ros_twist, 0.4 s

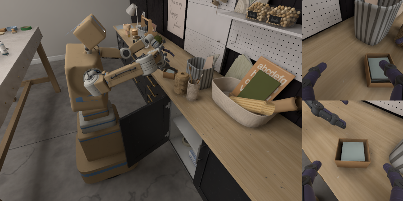R 598 -26 814, 54 52 -67, 69 -72 0, 126, tips 0 -72 146, 0 71 146. L 689 107 844, 58 -58 -57, -71 -71 0, 107, tips 0 62 146, 0 -62 147. Camera 76 -1112 1428, 26 75 -60, 94 -35 -3

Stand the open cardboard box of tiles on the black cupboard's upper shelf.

right_twist: {linear: {x: 0.001, y: 0.001, z: 0.000}, angular: {x: 0.00, y: 0.00, z: 0.00}}
right_gripper: {position: 0.126}
right_thumb: {thumb_x: 0.000, thumb_y: 0.000, thumb_z: 0.000}
right_index: {index_x: 0.000, index_y: 0.000, index_z: 0.000}
left_twist: {linear: {x: 0.000, y: -0.003, z: -0.001}, angular: {x: 0.00, y: 0.00, z: 0.00}}
left_gripper: {position: 0.107}
left_thumb: {thumb_x: 0.000, thumb_y: 0.000, thumb_z: 0.000}
left_index: {index_x: 0.000, index_y: 0.000, index_z: 0.000}
